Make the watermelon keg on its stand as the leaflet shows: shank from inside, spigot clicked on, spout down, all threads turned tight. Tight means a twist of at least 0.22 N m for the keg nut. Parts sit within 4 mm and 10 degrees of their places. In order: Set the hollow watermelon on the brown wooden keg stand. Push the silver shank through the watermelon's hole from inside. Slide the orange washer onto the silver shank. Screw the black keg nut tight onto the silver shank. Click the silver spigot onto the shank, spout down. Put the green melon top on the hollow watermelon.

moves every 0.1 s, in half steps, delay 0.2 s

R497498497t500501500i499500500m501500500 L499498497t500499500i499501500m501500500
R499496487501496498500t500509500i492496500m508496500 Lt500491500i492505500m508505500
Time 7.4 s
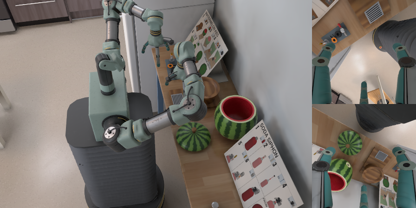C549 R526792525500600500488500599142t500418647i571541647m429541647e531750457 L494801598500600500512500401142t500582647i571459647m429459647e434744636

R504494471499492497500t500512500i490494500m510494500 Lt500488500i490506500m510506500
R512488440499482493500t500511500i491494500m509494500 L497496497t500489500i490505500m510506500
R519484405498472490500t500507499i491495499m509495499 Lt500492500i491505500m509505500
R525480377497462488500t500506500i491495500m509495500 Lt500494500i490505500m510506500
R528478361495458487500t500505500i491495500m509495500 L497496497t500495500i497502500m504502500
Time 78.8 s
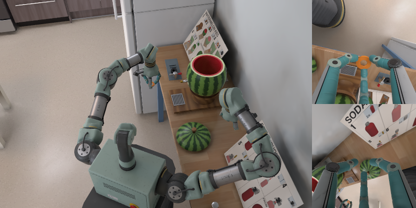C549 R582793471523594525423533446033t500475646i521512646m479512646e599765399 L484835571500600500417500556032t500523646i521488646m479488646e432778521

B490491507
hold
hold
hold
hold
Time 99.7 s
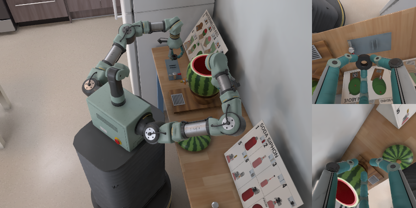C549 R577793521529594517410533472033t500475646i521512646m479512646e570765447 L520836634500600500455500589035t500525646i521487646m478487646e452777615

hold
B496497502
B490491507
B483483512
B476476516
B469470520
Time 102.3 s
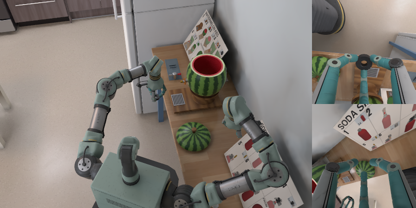C549 R582793464522594526425533443033t500475646i521512646m479512646e601765392 L491836551500600500428500569035t500525646i522488646m478487646e433777510

hold
hold
hold
hold
L496498500500500498500
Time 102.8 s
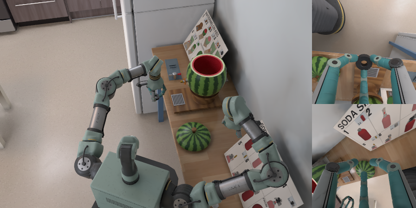C549 R582793463522594526425533443033t500475646i521512646m479512646e601766392 L491836551500600500428500569035t500525646i522488646m478487646e433777510

L498494502501498492500
L498490506503494484500
L501486514506488470500
L502484522507484455500
L504482528508482441500
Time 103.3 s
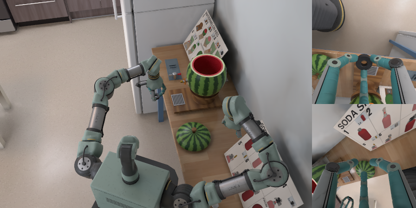C549 R582793463522594526425533443033t500475646i521512646m479512646e601765392 L492835552506600501427503568035t500525646i522488646m478487646e431777511

L506482528506482435500
L510484525505484431500
L513488521505488429500
L515490519507490429500
L515492519507492429500
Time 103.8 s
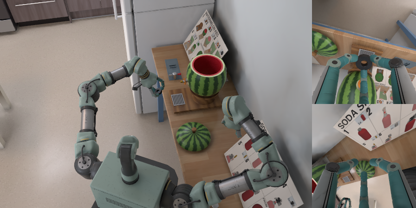C549 R582793463522594526425533443033t500475646i521512646m479512646e601766392 L495831559551585509428537559035t500525646i522488646m478487646e407790514

L517492517505494429500
L517496517505494431500
L517496517503496432500
L519496515503496434500
L519496517503498434500
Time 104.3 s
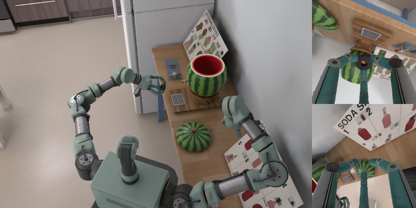C549 R582793463522594526425533443033t500475646i521512646m479512646e601766392 L501829563586549515452566558035t500525646i522488646m478487646e393813513

L521498517506498435500
L527498516504498444500
L533500514503498452500
L535498510502498470500
L530500506
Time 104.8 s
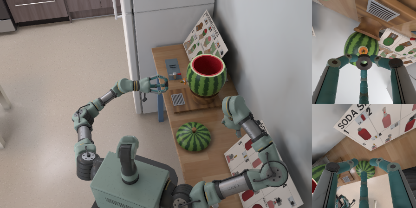C549 R582793463522594526425533443033t500475646i521512646m479512646e601766392 L505828566598510517482579559035t500525646i522488646m478487646e395833510

hold
L508496497500500498500
L502496498
hold
hold
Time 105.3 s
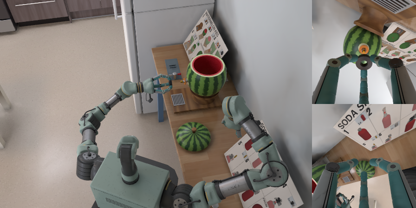C549 R582793463522594526425533443033t500475646i521512646m479512646e601765392 L510828568598500517490580559035t500525646i522488646m478487646e403841509

hold
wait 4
L506496500488500499500
L516496501472500496500
L534496504443500490500i487510494m512507495
L548496505419500486500
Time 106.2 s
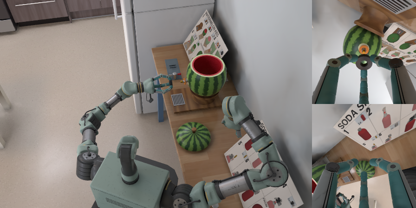C549 R582793463522594526425533443033t500475646i521512646m479512646e601766392 L511828568598500517490582556035t500525646i522488646m478487646e403841509

L555494506411500484500
L553494506419500486500
L542494505447498490500
L530496502474500496500
L518498501
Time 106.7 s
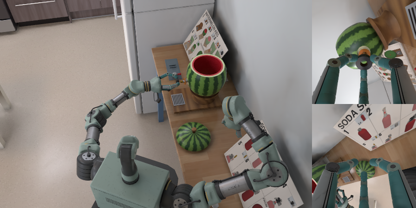C549 R582793463522594526425533443033t500475646i521512646m479512646e601766392 L523828570599500517500600501035t500525646i522488646m478487646e413837512

L510498499
L504498500
hold
hold
Lt501489496i486508494m512508495
